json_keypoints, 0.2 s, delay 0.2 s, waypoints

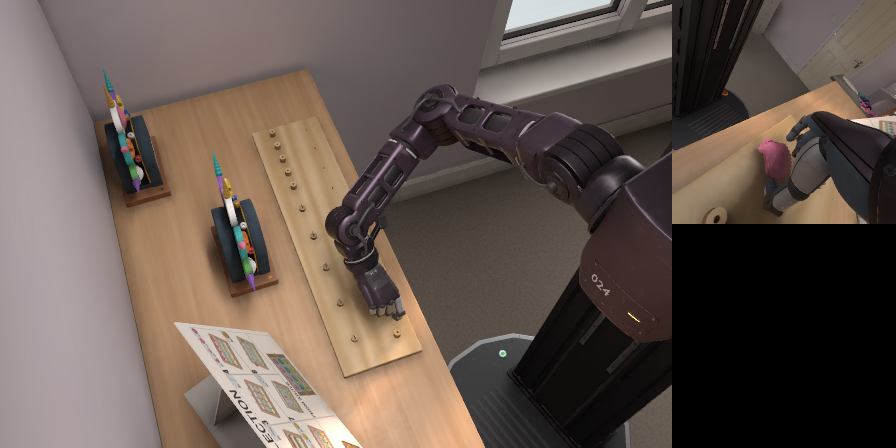R 287 -302 30, -1 3 -100, -5 100 3, 38, tips 13 5 96, 13 74 97, 5 37 63, -8 34 55, -18 33 50. Base. Camera 693 114 1215, -31 -44 -84, -82 57 0
{"arm": {"points": [287.9, -305.8, 149.5, 288.0, -331.3, 28.7, 285.3, -273.2, 30.4], "thumb": [12.6, 4.5, 95.9], "index": [12.6, 73.9, 96.8], "middle": [5.1, 36.8, 62.6], "ring": [-8.3, 33.9, 55.4], "little": [-17.7, 33.2, 49.9]}, "base": [0.0, 0.0, 0.000]}

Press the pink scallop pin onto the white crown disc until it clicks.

{"arm": {"points": [287.8, -306.3, 142.5, 287.7, -332.1, 21.7, 285.5, -273.8, 23.4], "thumb": [12.7, 4.3, 95.4], "middle": [5.1, 36.8, 62.7], "ring": [-8.4, 34.0, 55.2], "little": [-17.5, 33.2, 49.9]}, "base": [0.1, 0.0, 0.000]}
